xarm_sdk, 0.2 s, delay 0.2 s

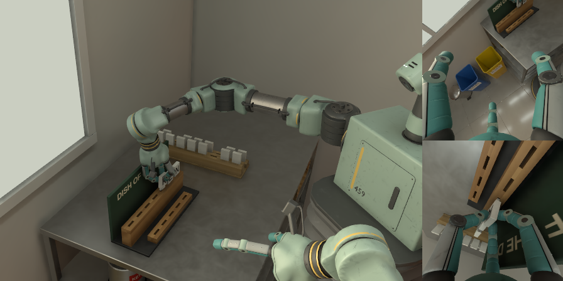R 445 -528 128, -27 -12 -96, 59 -80 -7, 15, tips 0 -16 147, 12 8 146, -14 8 146. L 491 69 363, 30 -70 -65, -90 -44 5, 142, tips 0 82 147, 71 -41 147, -71 -41 147. Base. Camera 840 519 991, -40 -74 -54, -90 44 6
right.set_servo_cartesian([444.9, -528.1, 127.9, -175.7, 16.6, 37.8])
right.set_gripper_position(90)
right.move_thumb(0.0, -16.1, 147.0)
right.move_index(12.4, 7.6, 146.1)
right.move_middle(-13.8, 8.1, 146.1)
left.set_servo_cartesian([491.1, 69.5, 362.9, 175.6, -49.7, -60.8])
left.set_gripper_position(850)
left.move_thumb(0.0, 82.0, 146.6)
left.move_index(71.1, -41.0, 146.5)
left.move_middle(-71.1, -41.1, 146.5)
base.move(0.0, 0.0, 0.0)

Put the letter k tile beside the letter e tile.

right.set_servo_cartesian([442.4, -529.7, 121.0, -175.4, 17.9, 37.6])
right.set_gripper_position(3)
right.move_thumb(0.0, -9.9, 144.7)
right.move_index(11.2, 2.6, 144.9)
right.move_middle(-13.4, 4.2, 145.5)
left.set_servo_cartesian([490.4, 69.0, 363.3, 175.6, -49.8, -60.8])
base.move(-0.1, 0.0, 0.0)
